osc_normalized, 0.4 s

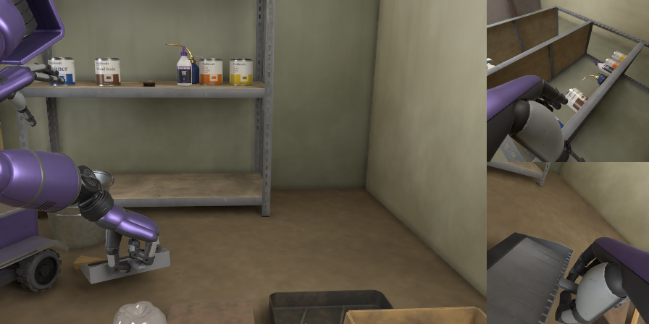R 321 -573 122, 3 5 -100, 82 -58 -1, 3, tips 29 61 195, 31 102 196, 11 79 109, -18 75 98, -39 73 89. L 636 93 561, 86 13 -50, -51 27 -82, 168, tips 26 19 216, 37 -183 218, 7 -183 219, -22 -184 213, -49 -181 180. Camera -683 -1417 774, 87 42 -24, 44 -90 1

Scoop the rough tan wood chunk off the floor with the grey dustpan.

[0.056, 0.073, -0.112, -0.079, 0.066, 0.000, 1.00, 0.000, 0.000, 0.000, 0.000, 0.000, 0.000, 0.000, 0.000, 0.000, 0.000, 0.000, 0.000, 0.000, 0.000, 0.000, 0.000, 0.000, 0.000, 0.000, 0.000, 0.000, -1.00, 0.000, 0.000, 0.000, 0.000, 0.000, 0.000, 0.000, 0.000, 0.000, 0.000, 0.000, 0.000, 0.000, 0.000, 0.000]
